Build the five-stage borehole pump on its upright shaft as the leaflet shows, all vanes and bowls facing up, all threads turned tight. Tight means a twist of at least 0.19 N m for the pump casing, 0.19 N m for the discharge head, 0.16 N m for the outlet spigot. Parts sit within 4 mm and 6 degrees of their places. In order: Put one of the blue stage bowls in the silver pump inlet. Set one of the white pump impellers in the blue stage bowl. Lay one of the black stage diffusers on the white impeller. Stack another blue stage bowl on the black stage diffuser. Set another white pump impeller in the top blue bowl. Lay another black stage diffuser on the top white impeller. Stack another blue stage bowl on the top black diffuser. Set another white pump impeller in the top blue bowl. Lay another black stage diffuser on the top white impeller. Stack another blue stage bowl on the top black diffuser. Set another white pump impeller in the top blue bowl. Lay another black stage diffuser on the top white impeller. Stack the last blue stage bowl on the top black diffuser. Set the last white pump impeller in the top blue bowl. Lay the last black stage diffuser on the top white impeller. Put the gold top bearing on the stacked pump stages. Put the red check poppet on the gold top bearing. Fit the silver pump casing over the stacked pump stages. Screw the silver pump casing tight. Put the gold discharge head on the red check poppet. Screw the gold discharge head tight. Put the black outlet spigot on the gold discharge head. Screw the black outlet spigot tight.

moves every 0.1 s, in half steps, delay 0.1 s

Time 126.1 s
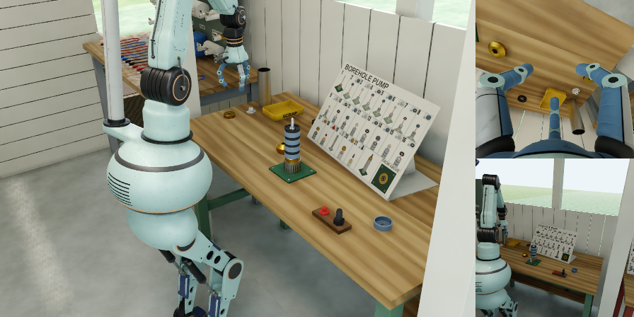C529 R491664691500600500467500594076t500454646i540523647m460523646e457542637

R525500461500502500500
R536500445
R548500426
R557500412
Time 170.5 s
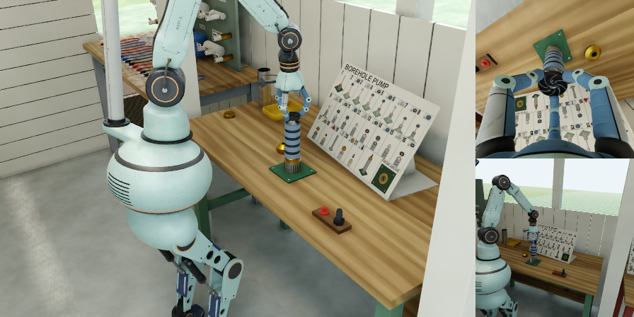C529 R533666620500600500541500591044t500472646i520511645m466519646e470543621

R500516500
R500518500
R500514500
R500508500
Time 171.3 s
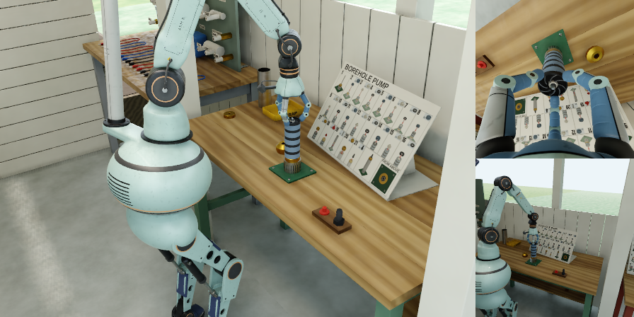C529 R532670620500600500541500591044t500472646i520512646m466520646e473544621

R502500501t500499500i499500500m500499500
Rt500498500i502501500m498501500
Rt500496500i503502500m496502500
Rt500488500i515509500m491505500
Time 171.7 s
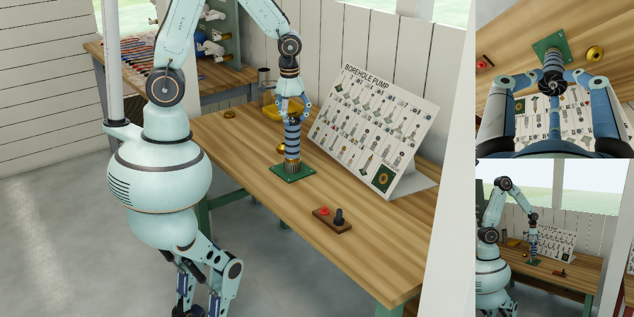C529 R533670620500600500541500591047t500470646i521512646m465520646e473544621

R501500498t500483500i519511500m487507500
Rt500487500m493504500
Rm499500500
Ri503502500m505497500
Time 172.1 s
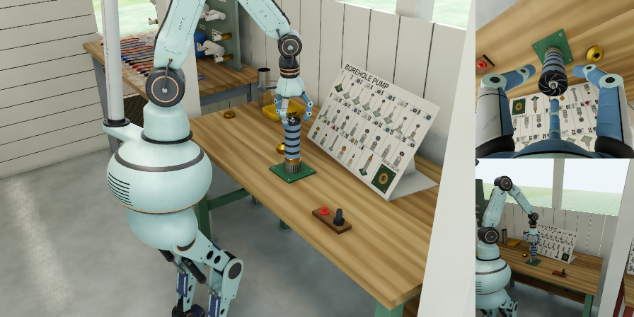C529 R533670620500600500541500591078t500455646i537522646m454526647e473544621

hold
hold
R501500498
hold
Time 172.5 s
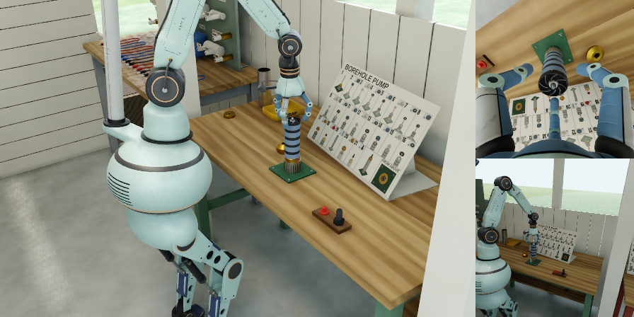C529 R533670620500600500541500591078t500453646i540523646m459524647e473544621

R502496501
R500488503
R498478503
R493470515500498500500
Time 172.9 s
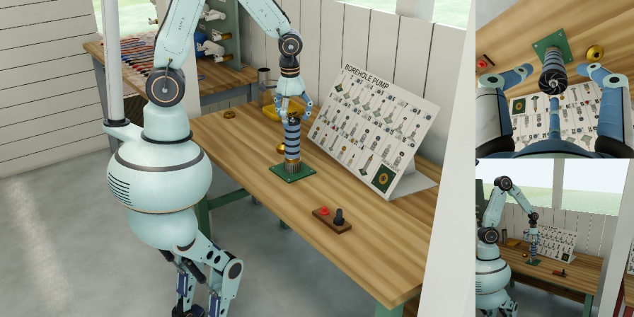C529 R533669620500600500541500591078t500453646i540524646m459523647e472544621

R485466534500496500500
R474474559500494500500
R462496580500492500500
R458514592500490500500
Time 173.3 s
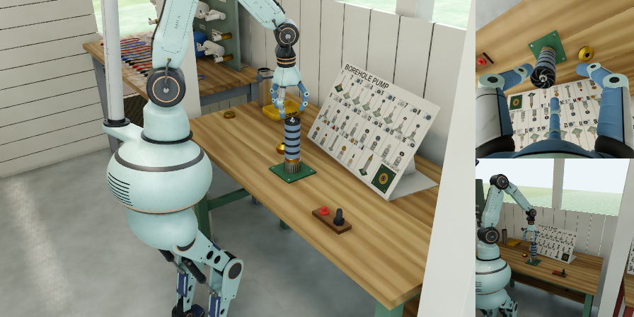C529 R530663627500600500539500592078t500453646i540524646m459523647e465542623

R457526593502490501500
R458532595502490501500
R459534593502490501500
R459536593502490501500
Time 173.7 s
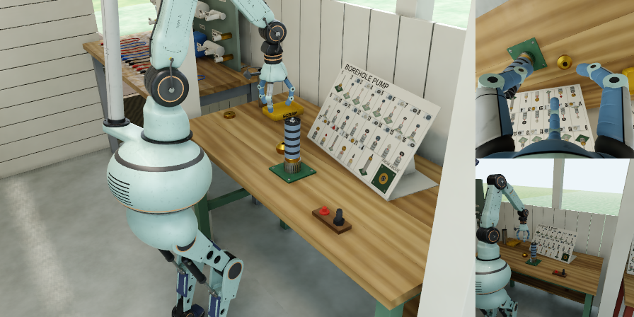C529 R521668647500600499532500595078t500453646i540524646m459523647e464542627

R458536592502490501500
R457538593502490501500
R459536593503490500500
R459536590503490500500
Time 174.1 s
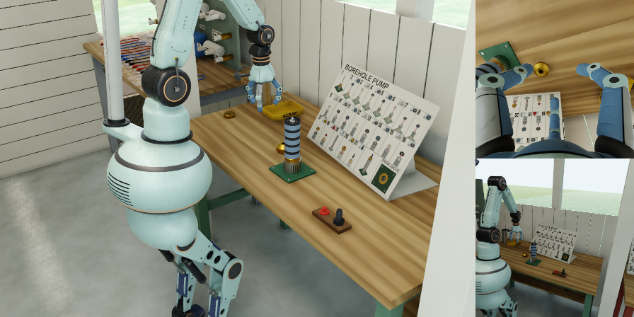C529 R511676669500600499524501597078t500453646i540524646m459523647e468546638

R458538595502490501500
R458538595502490501500
R459536593502490501500
R458536592502490501500
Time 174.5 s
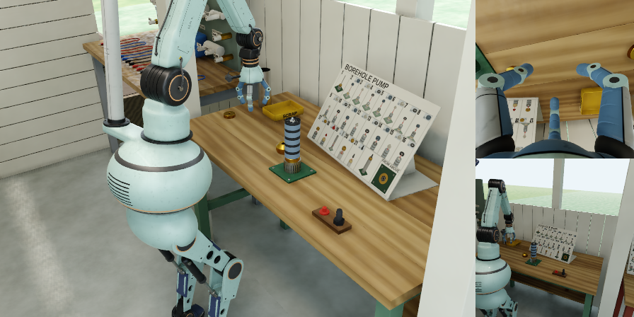C529 R503683687500600499518501598078t500453646i540524646m459523647e469550648

R457538593503490500500
R459536593503490500500
R461536591502490501500
R459536590502490501500
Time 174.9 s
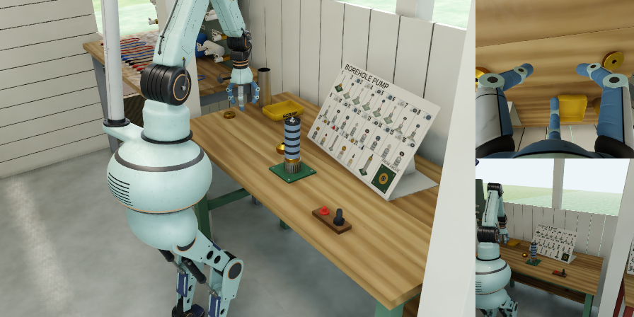C529 R493692709501600499509501600078t500453646i540524646m459523647e469560665

R457536593502490501500
R458536592503490500500
R459536593503490500500
R464534584502490501500
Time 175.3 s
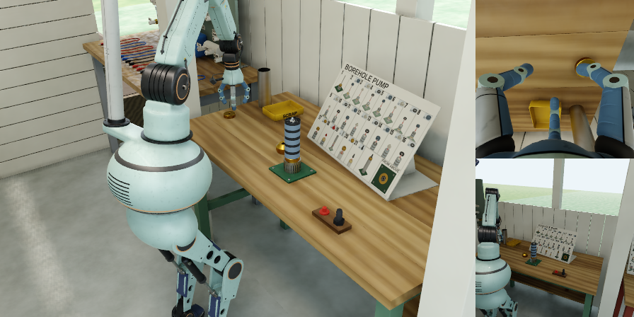C529 R485698727500600499503501600078t500453646i540524646m459523647e467568675

R469528568502490501500
R477518548503490500500
R485512532503492500500
R494506518502494501500
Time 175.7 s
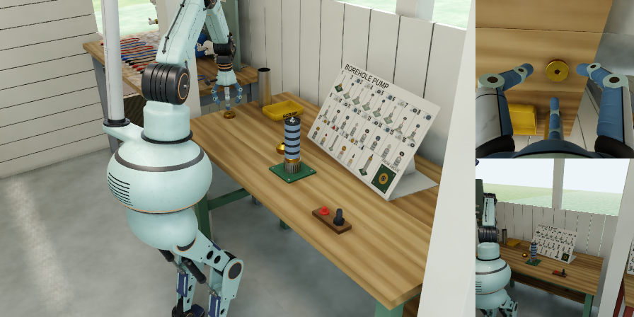C529 R479704742500600499495501600078t500453646i540524646m459523647e464578684

hold
hold
hold
hold
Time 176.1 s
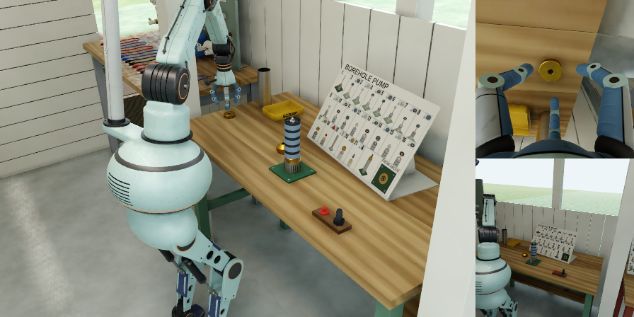C529 R478705744500600500493500600078t500453646i540524646m459523647e463580685

R505514497t500505500i496497500m504498500
R513530493
R513540493t500505500i496497500m504498500
R508542496t500505500i496498500m504498500
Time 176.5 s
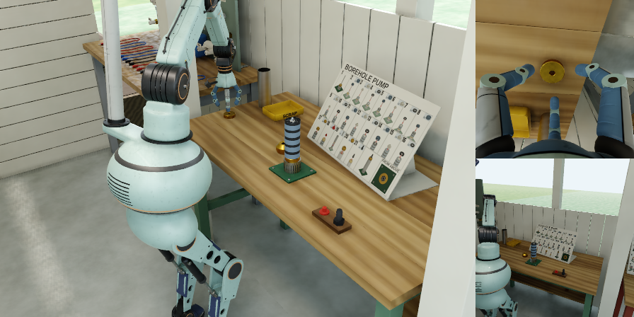C529 R480709743500600500493500600070t500458646i537521646m462522647e465583687

R503536500t500505500i496498500m504498500
R500528500t500505500i496498500m504498500
R500518500t500505500i496498500m504497500
R500510500t500505500i496498500m504497500
